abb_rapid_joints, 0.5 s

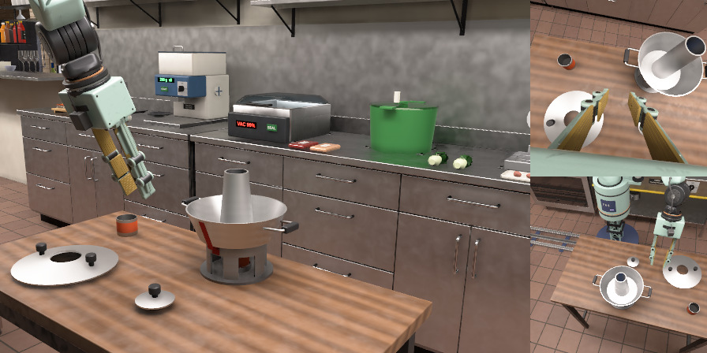R joints -41 34 106 -36 29 -109, 721 472 207, 39 -4 -92, 0 -100 4, 50. Torso joints 160. Camera 15 -427 494, 77 59 -23, 61 -79 1
MoveAbsJ [-40.9,34.3,105.7,-36.4,28.7,-108.8], vmax, fine, tool0;
g_MoveTo 50.2;
Set_torso [159.7];

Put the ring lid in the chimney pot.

MoveAbsJ [-44.8,38.2,109.1,-33.6,18.4,-119.4], vmax, fine, tool0;
